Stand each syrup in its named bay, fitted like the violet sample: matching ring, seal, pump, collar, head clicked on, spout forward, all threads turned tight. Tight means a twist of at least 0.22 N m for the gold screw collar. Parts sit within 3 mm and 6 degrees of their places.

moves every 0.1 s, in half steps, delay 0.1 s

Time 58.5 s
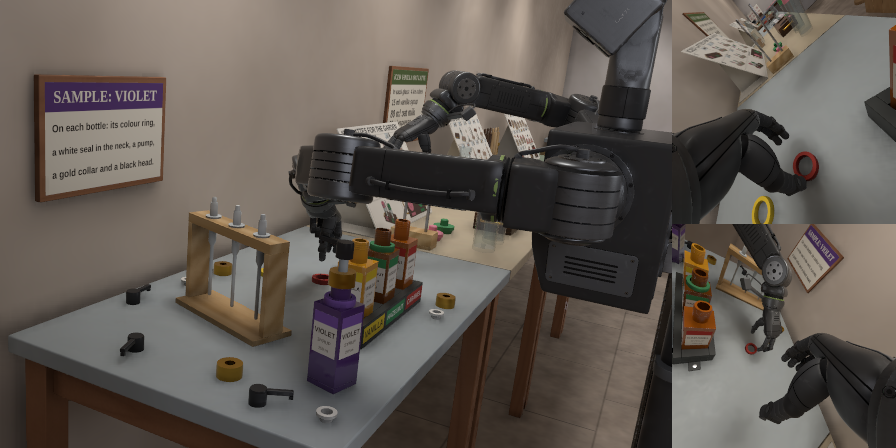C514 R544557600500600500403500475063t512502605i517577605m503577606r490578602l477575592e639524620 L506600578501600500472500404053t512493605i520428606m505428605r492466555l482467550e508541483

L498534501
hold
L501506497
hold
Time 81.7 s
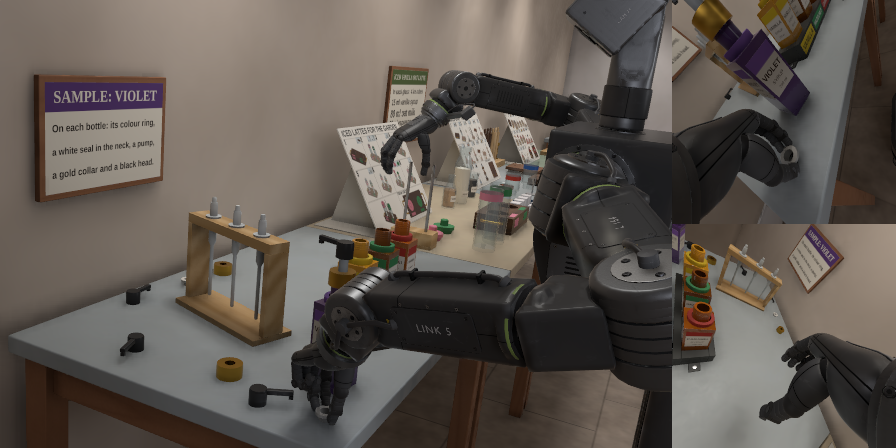C514 R544557600500600500403500475063t512502605i517577605m503577606r490578602l477575592e638524620 L509611444500600500541500409022t513477604i520443605m505443605r492466553l482467548e570547376

L502488499m500503500r500500498l501499498e504506501
L502468499i500503499r500500498e511508500
L502438499i500504499m500504499r500499498l500499498e518504498
L502408499500502500500e518502498
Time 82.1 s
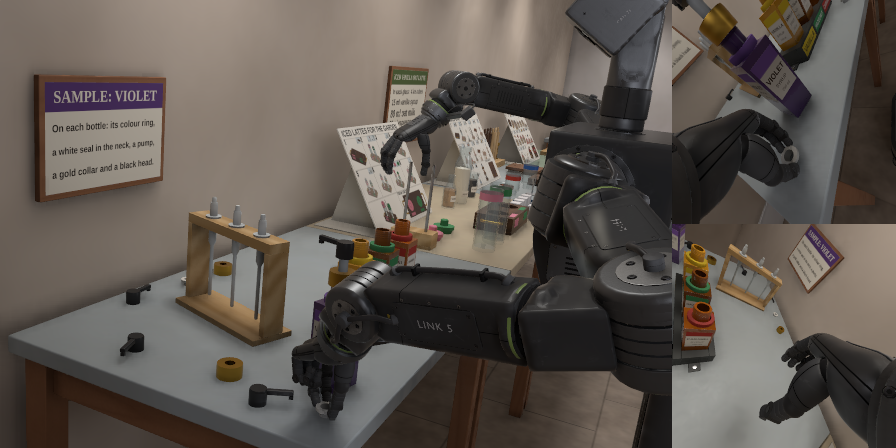C514 R544557600500600500403500475063t512502605i517577605m503577606r490578602l477575592e638524620 L509609444500600500541500409021t513477604i520443605m505443605r492466551l483466546e571548375

L502386499500504500500e509502501
L502372499500508500500t501494499r500499499e502500499
L502368499500510500500e488502502
L502366499500512500500
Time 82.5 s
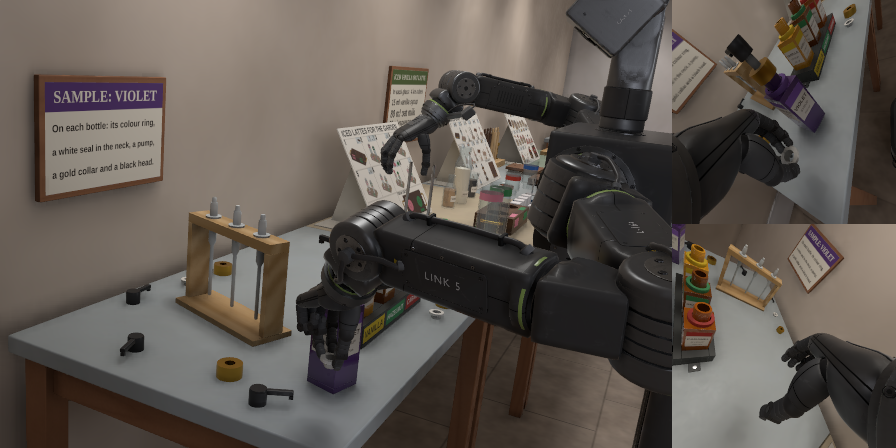C514 R544557600500600500403500475063t512502605i517577605m503577606r490578602l477575592e638524620 L508590444500600500538500408021t513478604i520444605m505444605r492465549l482466545e573548375

L503364501499512498500e465476502
L503364501499512498500e460456502
Re500502500 L505368513499514498500e455446504
Re500502500 L506376530500514500500e443452508
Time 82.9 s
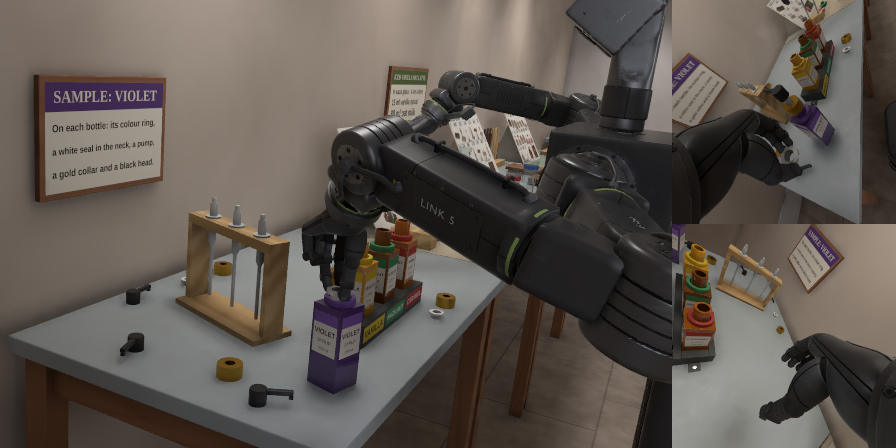C514 R544557600500600500403500475063t512502605i517577605m503577606r490578602l477575592e638524620 L508568444500600500532500405021t513477604i520444605m505444605r492465549l482466544e569545375

L511394555502514499500
L515420584502512499500
L517454607502512499500
L520482620500512500500
